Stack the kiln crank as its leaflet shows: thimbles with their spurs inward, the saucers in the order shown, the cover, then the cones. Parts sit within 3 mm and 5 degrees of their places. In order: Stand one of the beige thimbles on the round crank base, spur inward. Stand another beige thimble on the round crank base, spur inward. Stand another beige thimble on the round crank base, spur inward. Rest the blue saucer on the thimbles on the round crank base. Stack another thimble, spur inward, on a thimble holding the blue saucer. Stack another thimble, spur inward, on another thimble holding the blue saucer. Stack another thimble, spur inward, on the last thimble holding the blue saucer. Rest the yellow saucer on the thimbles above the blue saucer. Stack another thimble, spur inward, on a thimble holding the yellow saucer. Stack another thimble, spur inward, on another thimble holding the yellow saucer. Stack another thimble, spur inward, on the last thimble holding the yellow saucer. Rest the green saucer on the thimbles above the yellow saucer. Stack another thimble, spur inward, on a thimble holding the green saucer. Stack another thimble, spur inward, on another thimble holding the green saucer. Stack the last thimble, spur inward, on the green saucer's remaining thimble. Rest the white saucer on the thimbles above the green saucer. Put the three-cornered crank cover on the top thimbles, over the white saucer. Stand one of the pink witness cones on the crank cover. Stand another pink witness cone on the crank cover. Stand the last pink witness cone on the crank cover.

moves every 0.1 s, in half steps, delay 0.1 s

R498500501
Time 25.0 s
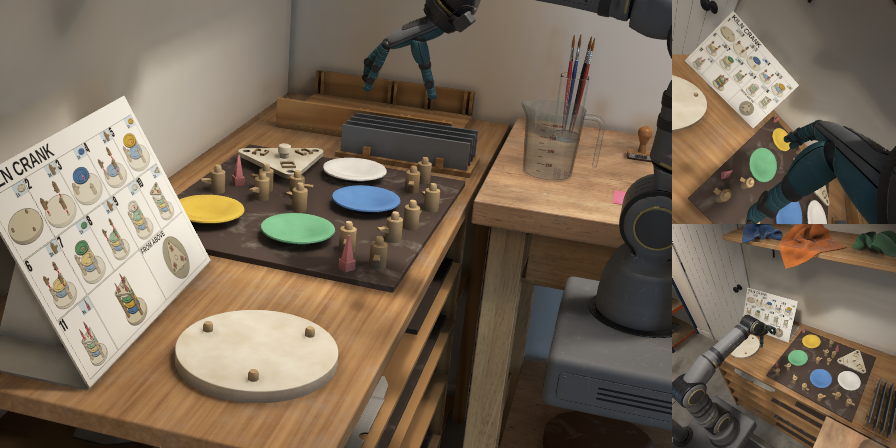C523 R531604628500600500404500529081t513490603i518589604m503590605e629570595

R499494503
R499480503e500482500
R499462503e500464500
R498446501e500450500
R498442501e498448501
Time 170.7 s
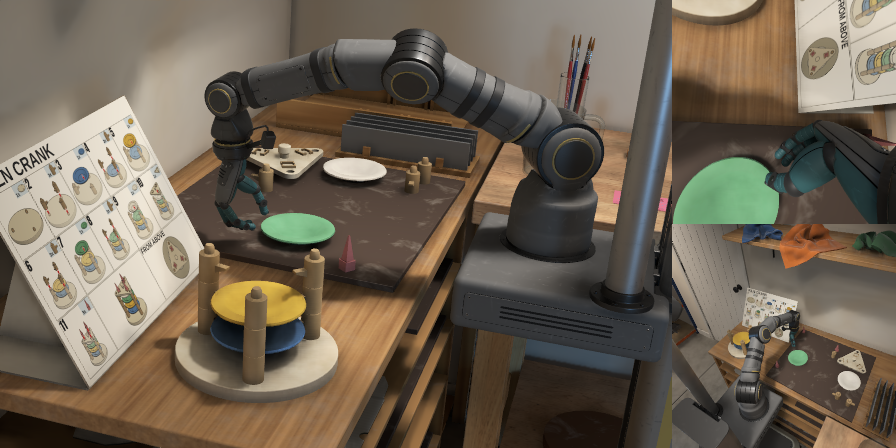C523 R478668651559574531434567466020t513523605i518556605m503555605e536593622

R500538504
R505534504
R515522510
R524510513e506488491
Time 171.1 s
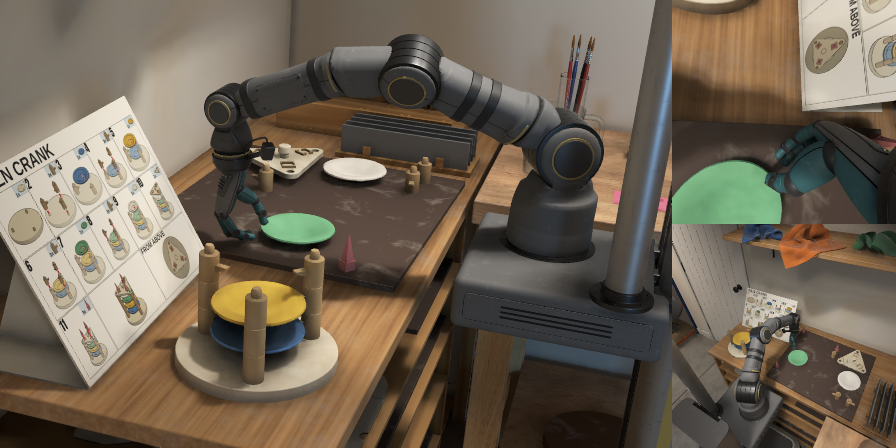C523 R478674652559574531434567466020t513523605i518556605m503555605e535595622

R531502516
R531498516
R528500516
R524498513
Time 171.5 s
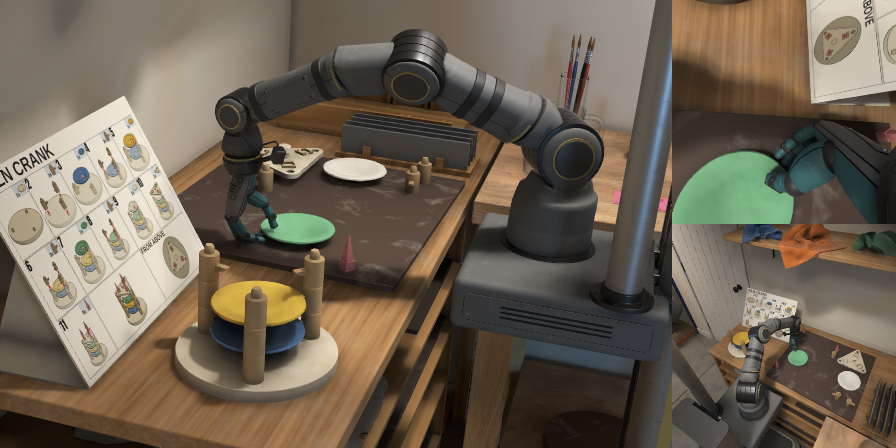C523 R482675654559574531434567466020t513523605i518556605m503555605e536593621

hold
R508498505
hold
Ri500499500
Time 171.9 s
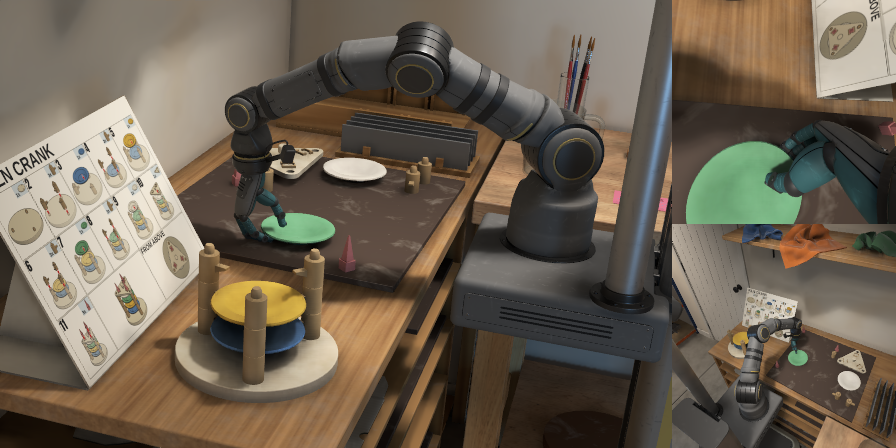C523 R486675656559575531434567466020t513523605i518556605m503555605e537590621

Rt500503500m500498500
Rt500505500m500495500
Rt500505500
Rt500505500m500495500
Rt500505500m500495500
Rt500505500i500501500m500495500
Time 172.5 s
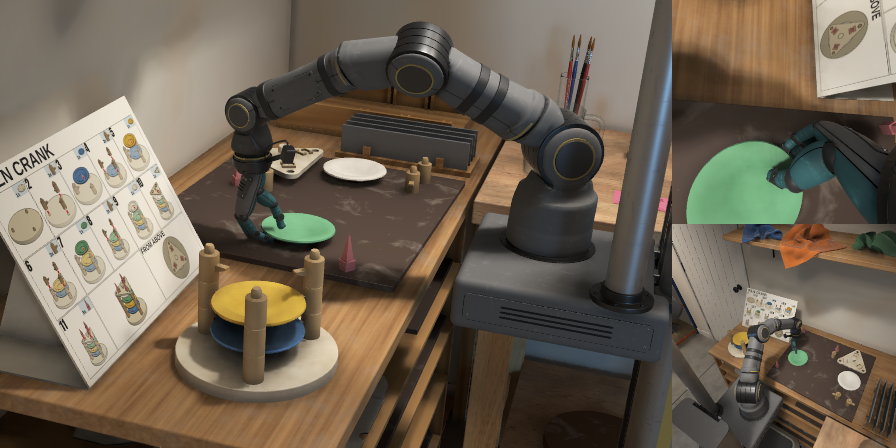C523 R486675656559574531434567466012t513528605i518555605m503551605e537590621

Rt500505500m500494500
Rt500505500m500500499
Rt500501499i500499500m500498499
Rt501507497i500494499m500496498
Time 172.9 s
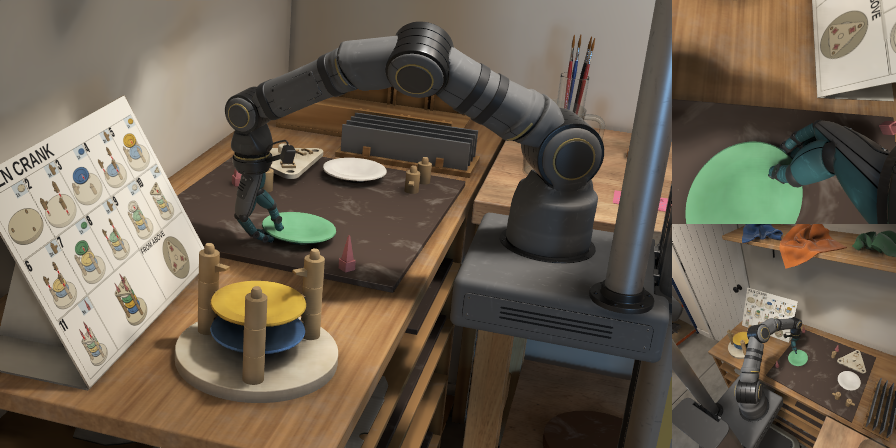C523 R486675656559574531434567466007t513532605i518556605m503547606e537590621

Rt501512494i499490497m501493497
Rt502516493i499489496m501492496
Ri500492497
R500502500t501515494i500495498
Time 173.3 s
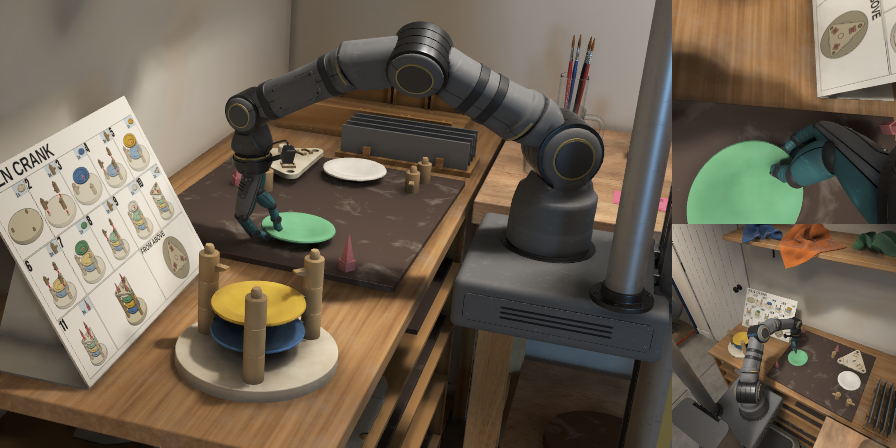C523 R486675656559574531434567466001t513535604i517550604m504547605e537590621

hold
R500504500i500496499
hold
R501504502
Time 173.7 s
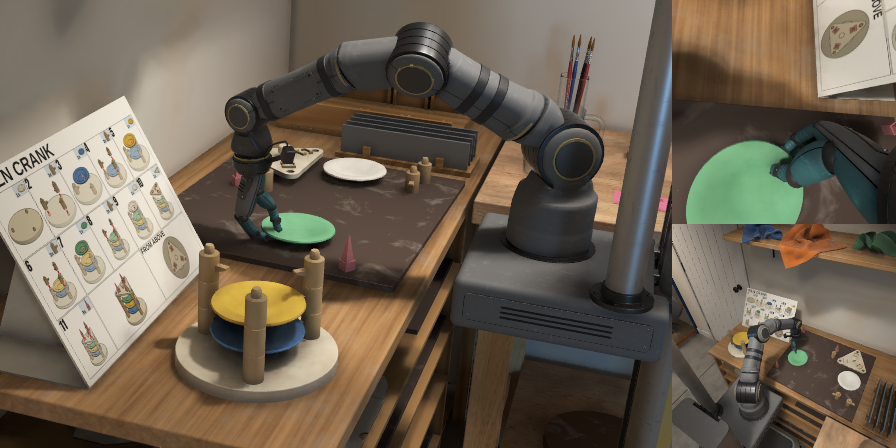C523 R486676656559574531434567466001t513535604i518550604m504547605e537591621

hold
hold
hold
hold
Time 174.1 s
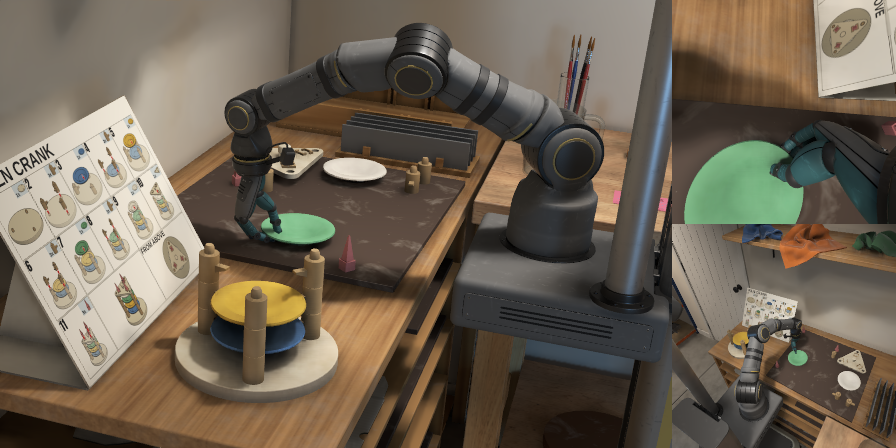C523 R486676656559574531434567466001t513535604i518551604m504547605e537591621

R498490501505500492500
R498480501510500485500
R497468499513500476500
R499458498514500473500
R497444499512502474500t501513494m500491496
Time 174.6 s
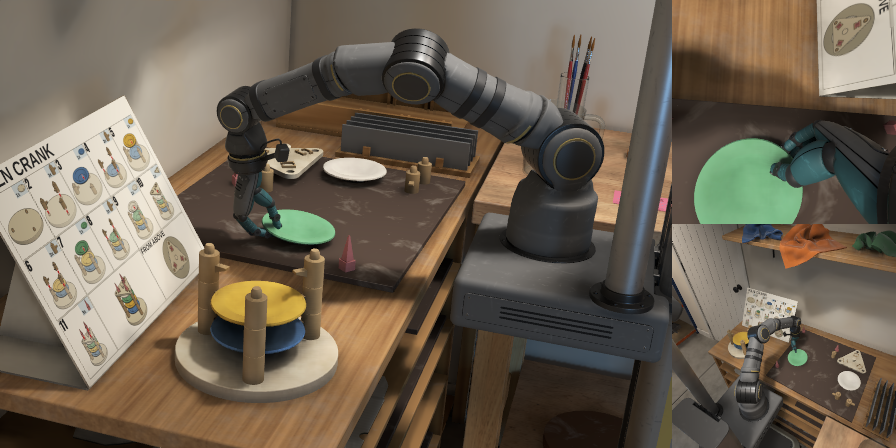C523 R486673656565568534440573469000t514536603i518550604m504547605e536593620

R498432501511502479500
R499424494508506486500
R500422484504510491500
R496434467500520496500t499514494i499495499m500494497
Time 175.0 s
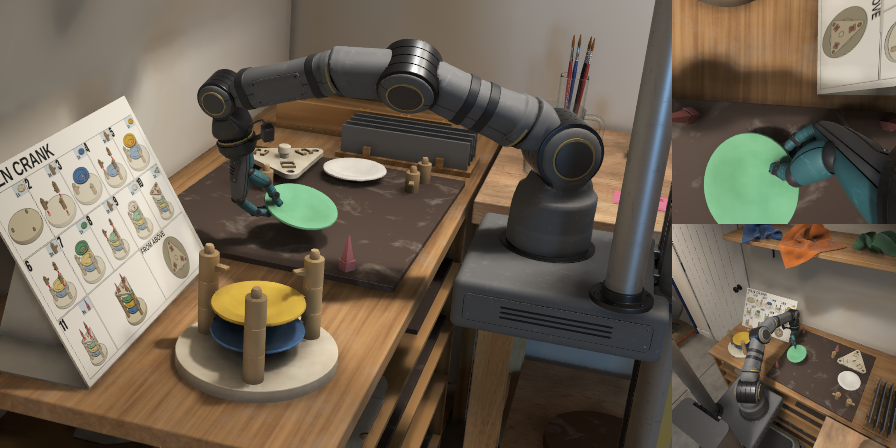C523 R485662655574556537450583475000t515535604i518550604m504545605e534596621

R495450454497530499500
R494464440497538499500
R495472433496544498500
R495476430496546498500
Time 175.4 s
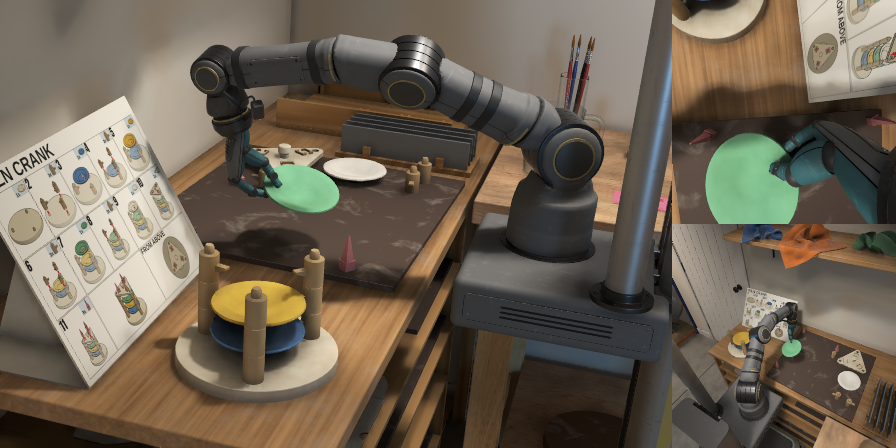C523 R485651646580555522447583484000t515536604i517550604m503545605e535595621

R496478432495546499500t498513494i500494498
R495476430496546500500
R496476432496546500500
R495476430496546500500
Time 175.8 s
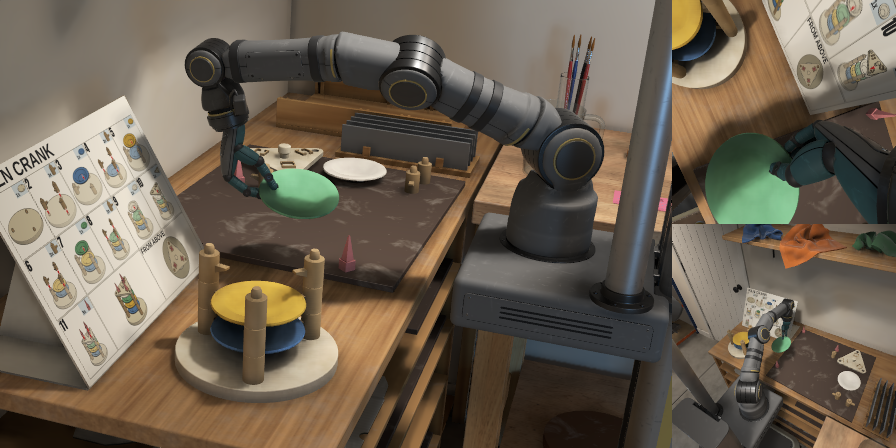C523 R484648634583555500445583496000t514535604i517550604m503545605e535595620

R496476432496544500500e512484477
R496476432496544500500
R496476432497546502500t497514494
R496476432497546502500
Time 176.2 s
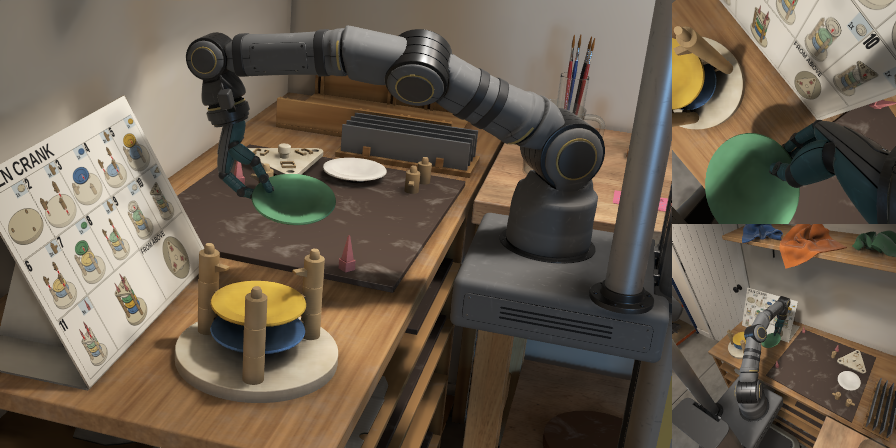C523 R483644621580555476445583510000t514535604i517550604m503545605e537592616

R498474431497546502500
R498476431496544500500
R498476431497544502500
R498476431497546502500
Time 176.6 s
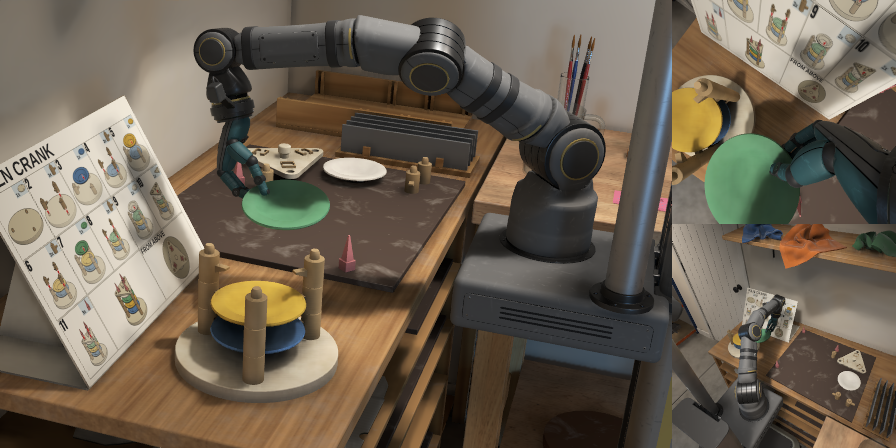C523 R482640607569555454449583523000t514535604i517550604m503545605e541586612

R498474431497546502500
R500474430497546502500
R500478430497544502500
R503486428498546504500e543470467
